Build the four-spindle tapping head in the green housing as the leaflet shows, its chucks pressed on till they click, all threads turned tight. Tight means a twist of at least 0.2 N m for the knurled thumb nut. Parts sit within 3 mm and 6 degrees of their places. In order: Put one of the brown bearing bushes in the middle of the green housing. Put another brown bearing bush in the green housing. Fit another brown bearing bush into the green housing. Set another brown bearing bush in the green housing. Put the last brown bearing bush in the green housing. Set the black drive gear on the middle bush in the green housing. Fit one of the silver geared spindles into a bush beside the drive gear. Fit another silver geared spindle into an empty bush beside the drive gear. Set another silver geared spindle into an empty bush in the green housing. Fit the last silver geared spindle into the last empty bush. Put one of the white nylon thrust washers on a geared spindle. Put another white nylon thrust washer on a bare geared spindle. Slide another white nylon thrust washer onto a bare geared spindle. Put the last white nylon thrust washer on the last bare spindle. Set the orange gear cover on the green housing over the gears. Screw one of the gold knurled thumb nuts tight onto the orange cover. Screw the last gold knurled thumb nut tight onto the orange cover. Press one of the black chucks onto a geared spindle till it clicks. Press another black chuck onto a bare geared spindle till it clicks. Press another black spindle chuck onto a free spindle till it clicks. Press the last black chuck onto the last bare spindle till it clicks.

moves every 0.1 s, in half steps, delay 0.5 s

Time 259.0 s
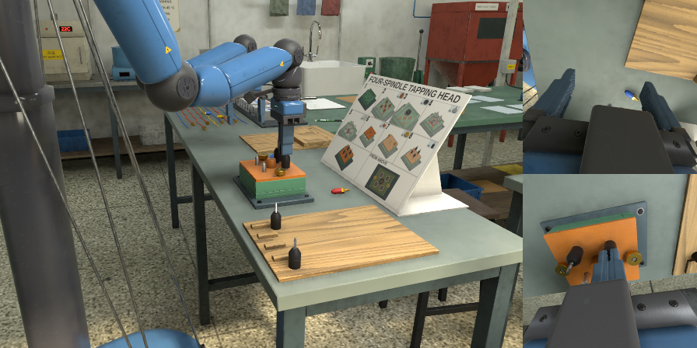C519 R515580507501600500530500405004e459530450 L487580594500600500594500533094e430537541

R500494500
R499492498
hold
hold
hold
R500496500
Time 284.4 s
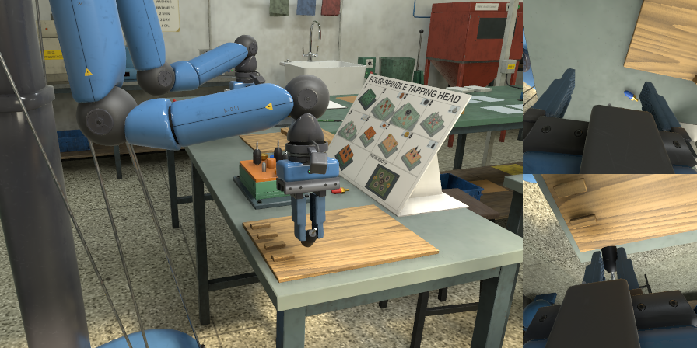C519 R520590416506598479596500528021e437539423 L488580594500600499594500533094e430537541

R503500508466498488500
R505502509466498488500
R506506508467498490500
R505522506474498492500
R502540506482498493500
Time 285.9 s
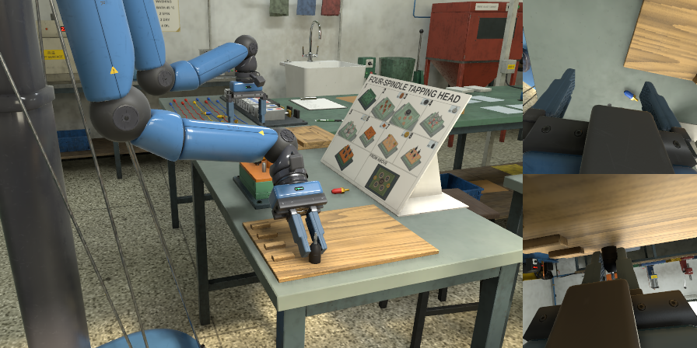C519 R523600420524564427595500532021e441538427 L488580594500600499594500533094e430537541

hold
hold
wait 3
R496494505
R494482512
R493474520
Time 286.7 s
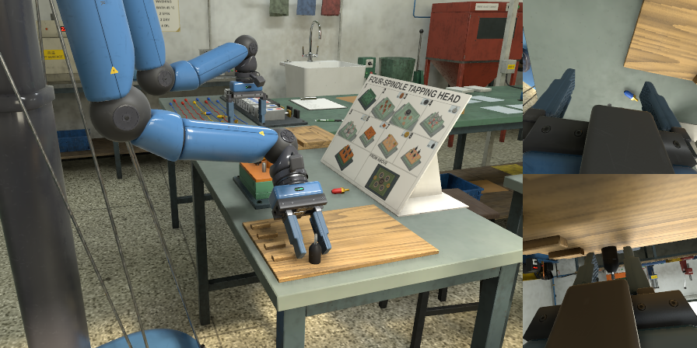C519 R523600420524564427595500532038e441538427 L488580594500600499594500533094e430537541

R491468525
R490468526501504502500
R488468524504508502500
R491470522510514503500
R492476516515522503500
R493484510518528504500
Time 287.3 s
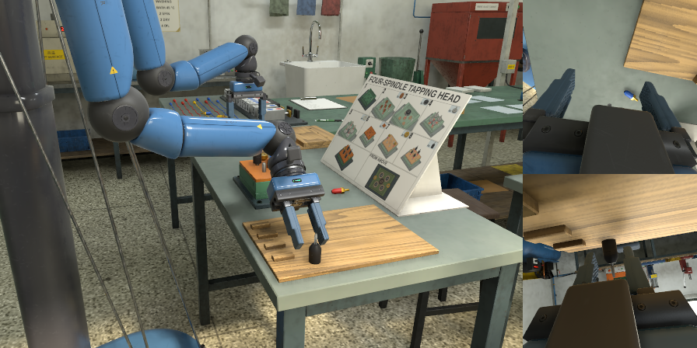C519 R522595424525564427595500532038e440538427 L488580594500600499594500533094e430537541

R493490508521530504500
R494494505521530501500
R494494502521530501500
R496496501520530500500
R497494500520528500500
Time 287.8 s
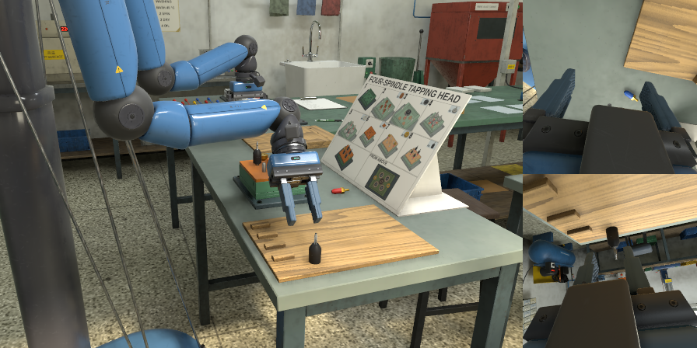C519 R519588429511572432599500516038e444538429 L488580594500600499594500533094e430537541

R499496498520528497500
R500496497520530497500
R502496496519530495500
R501498494520528493500
R501498492520528493500
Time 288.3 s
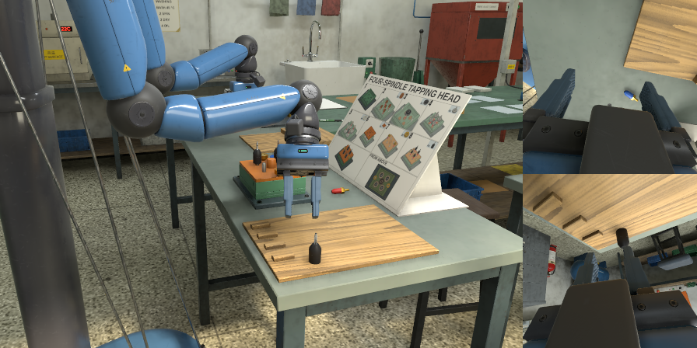C519 R518587430494584447599500488038e448537430 L488580594500600499594500533094e430537541

R504498489520530493500
R506500488518530491500
R506500485517528489500
R509500483517528489500
R511500481516528488500
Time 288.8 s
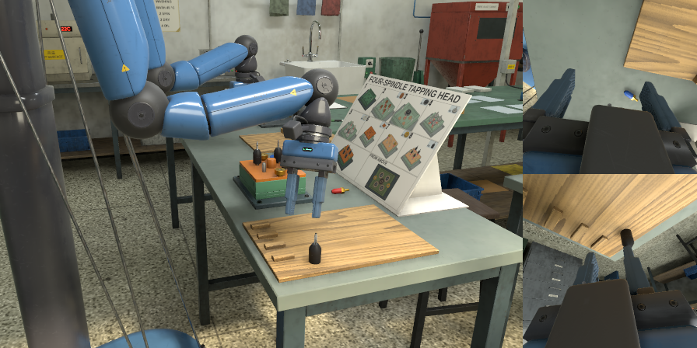C519 R518586429487593467592500461038e449537427 L488580594500600499594500533094e430537541

R510500480516530488500
R510500480515530486500
R510500480513526485500
R509500483512522486500
R507500487508516491500
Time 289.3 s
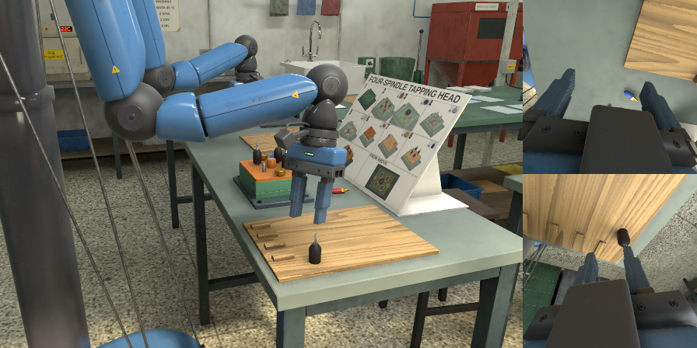C519 R521586424490599487578500438038e448537424 L488580594500600499594500533094e430537541

R504500495503508498500
hold
hold
hold
R499500498499512498484
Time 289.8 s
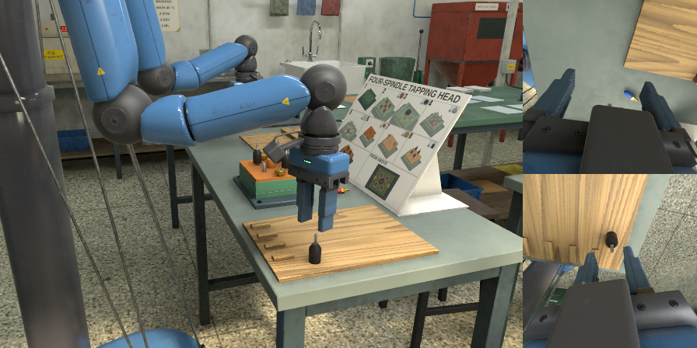C519 R523586420500600500562500421038e444538422 L488580594500600499594500533094e431537541

R499500498499524498500
R498500501500530500500
R500500500500532500500
R500502500500530500500
R500508500500528500500
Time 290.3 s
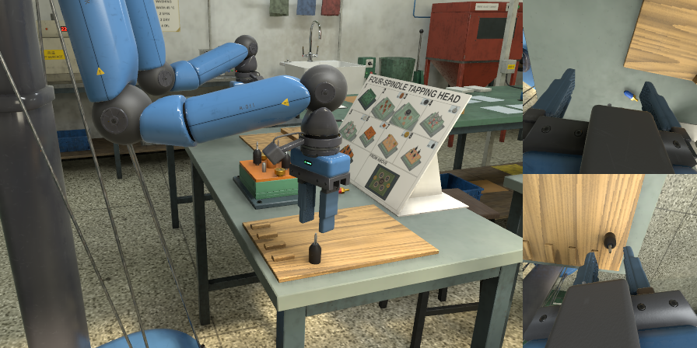C519 R523586419500600500558500419038e444538422 L488580594500600499594500533094e430537541

R500524500500518500500
R500536500
R500534500
R500528500
hold
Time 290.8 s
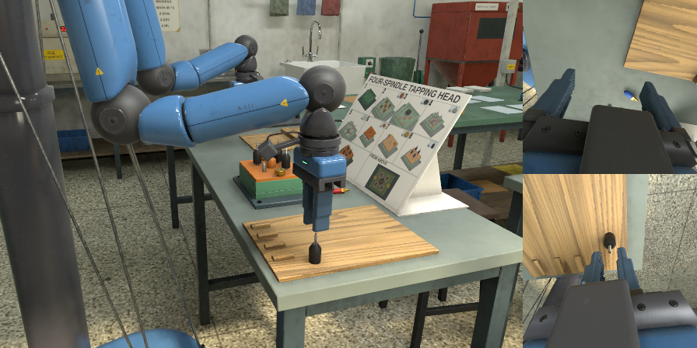C519 R523587420500600500533499406022e444538422 L488580594500600499594500533094e430537541

R498504501
hold
R500500500500500500478
hold
hold
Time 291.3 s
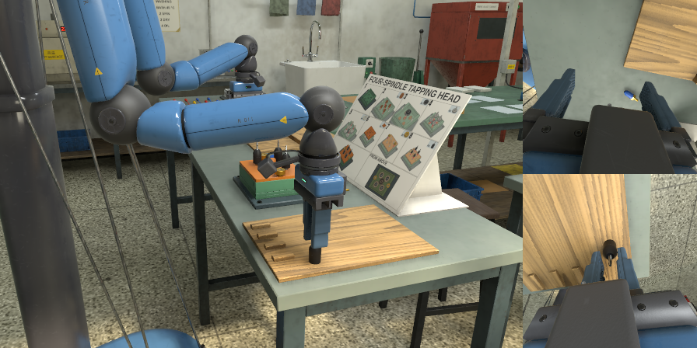C519 R523595420500600500530500405022e443538422 L488580594500600499594500533094e430537541

hold
hold
hold
hold
hold
R500486500
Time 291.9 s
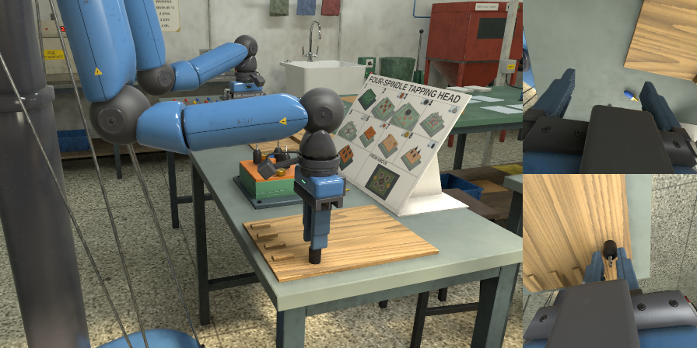C519 R523595420500600499530499405007e443538422 L488580594500600499594500533094e430537541

R498474507
R490466530
R484466558
R478468580
R474472591
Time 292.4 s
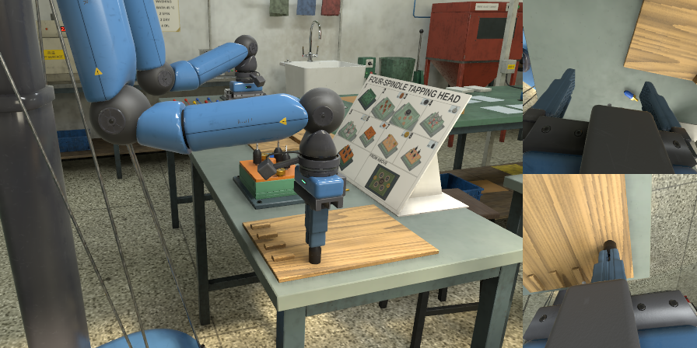C519 R523595420500600499530500405003e443538422 L488580594500600499594500533094e430537541

R472474595
R473476596
R474476598
R476476597
R475476595
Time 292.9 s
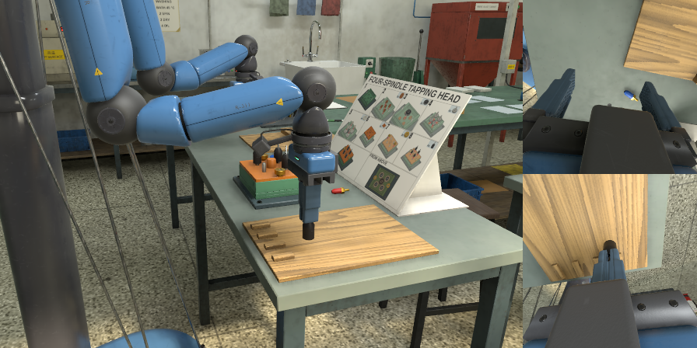C519 R520586433500600499530499405003e441538424 L488580594500600499594500533094e430537541

R473478596
R474476598
R474476598
R474476598
R475478595
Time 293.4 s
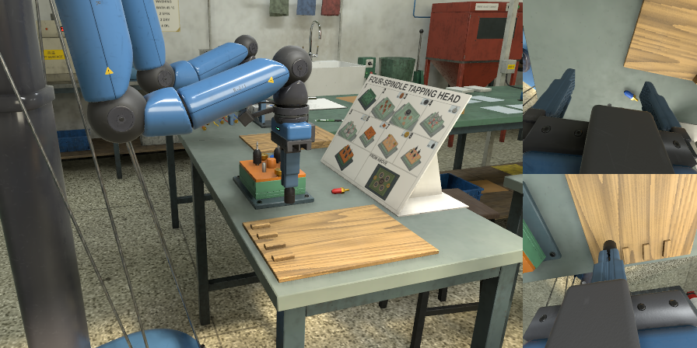C519 R513580460500600499530499405004e442538428 L488580594500600499594500533094e430537541

R476480590
R477484581
R484494558
R492504532
R497514512
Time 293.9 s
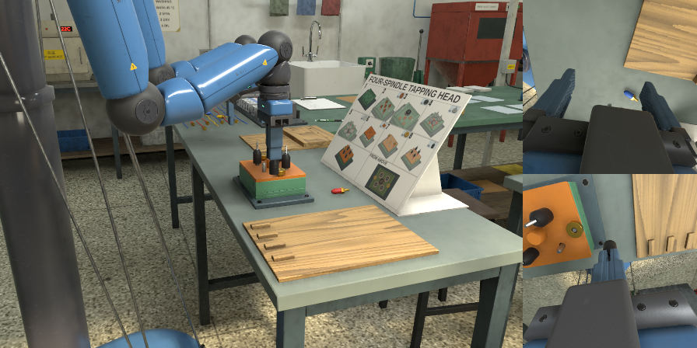C519 R506574486500600499530499405004e448536437 L488580594500600499594500533094e430537541

R500520503
R500514500
hold
R500500500
hold
